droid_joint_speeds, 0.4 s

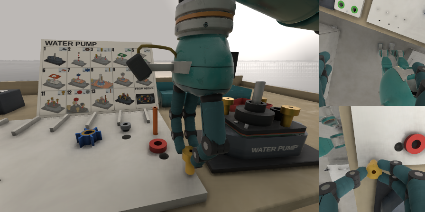R joints 75 64 -57 136 89 -95 104, 312 -166 64, -1 0 -100, 96 -28 -1, 14, tips 0 -15 144, 12 17 146, -12 16 146. L joints 138 85 -82 101 -51 115 -37, 344 275 398, 0 0 -100, 0 -100 0, 126, tips 0 75 145, 12 -74 147, -12 -74 147. Torso joints 472. Base. Head -29 18. Camera 190 -45 186, 83 -45 -31, -48 -88 0

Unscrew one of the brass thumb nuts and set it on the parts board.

[-0.01, -0.01, -0.01, -0.01, -0.03, 0.01, -0.01, 1.00, 0.000, 0.000, 0.000, 0.000, 0.000, 0.000, 0.000, 0.000, 0.000, 0.00, 0.00, 0.00, 0.00, 0.00, 0.00, 0.00, 0.00, 0.000, 0.000, 0.000, 0.000, 0.000, 0.000, 0.000, 0.000, 0.000, 0.000, 0.000, 0.000, 0.000, 0.00, 0.00]
